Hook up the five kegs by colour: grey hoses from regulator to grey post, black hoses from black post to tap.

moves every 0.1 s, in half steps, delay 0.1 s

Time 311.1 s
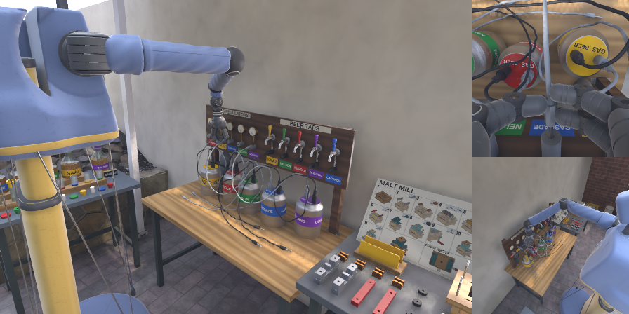C518 R479622691510599506434502575005t500486658i515508661m485516661e494498587

hold
Rt500517489i500485491m500484491
R498496501
R504496505
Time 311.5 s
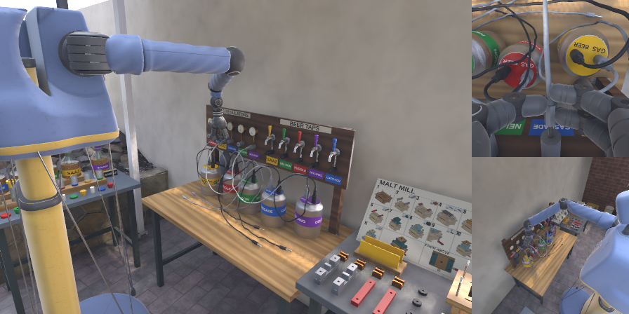C518 R479622691511599506434502575005t500485659i515508661m485516661e494498587

R508498512e494498514
R511498516t500518488i500484490m500483490
R516496520500500500500t500521486i500482488m500482489
R521496521t500523484i500480487m500480488
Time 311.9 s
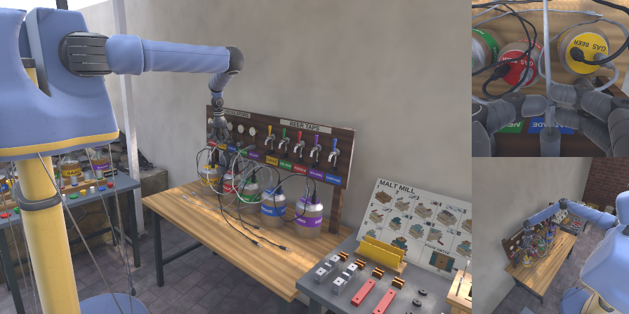C518 R481622693510599506434502575005t500485659i515508661m485516661e493498589

R521496521i500479486m500479487
R523498522
R515498516
R512498513
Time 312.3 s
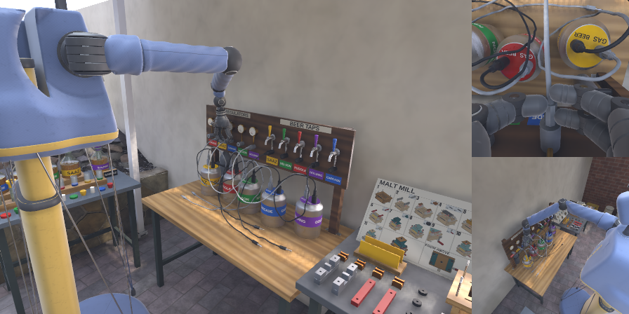C518 R483622696510599506433502575004t500485658i515508660m485516661e491498591

R510498512
R504498505
R500498500
hold
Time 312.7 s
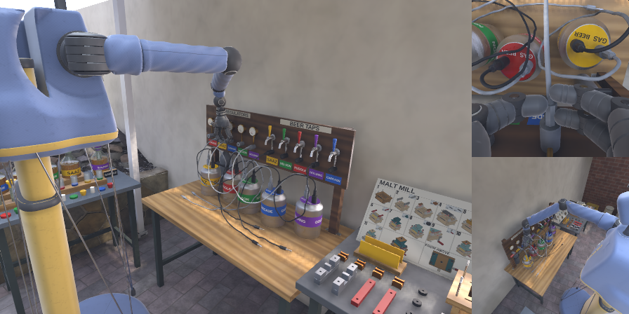C518 R483622696510599506434502575004t500485659i515508660m485516661e491499591

hold
Ri500480487
Rt500515490i500489492m500486492
Rt500501497i500503497m500498496
Rt500492500i500513500m500505499
